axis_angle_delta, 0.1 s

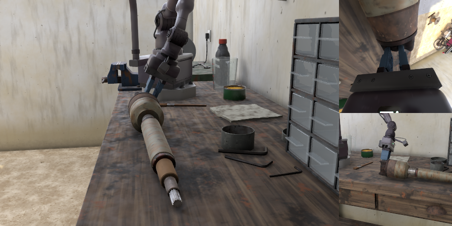R 137 -402 979, -42 -18 -89, -72 -53 44, 17. Camera 626 -1290 1169, -42 87 -25, 90 43 -2

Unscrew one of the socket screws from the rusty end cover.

position: -0.2 -0.3 0.2; rotation: 0.54 -0.84 -0.07 20.1
